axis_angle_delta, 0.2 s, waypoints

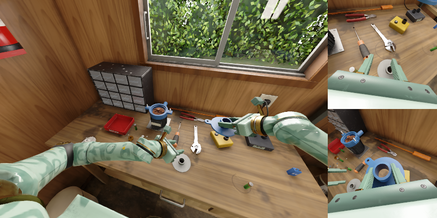R 536 -146 200, 54 56 -63, 72 -69 0, 46. L 413 44 90, 60 -47 -65, -62 -79 1, 50. Base. Head 17 41. Camera 129 24 576, 72 22 -66, 29 -96 0

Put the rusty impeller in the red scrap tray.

right position: 0.0 0.0 0.1; rotation: 0.50 -0.83 -0.24 0.1; gripper: 3.0
left position: 4.0 4.4 3.4; rotation: 0.04 0.01 1.00 11.5; gripper: 4.6
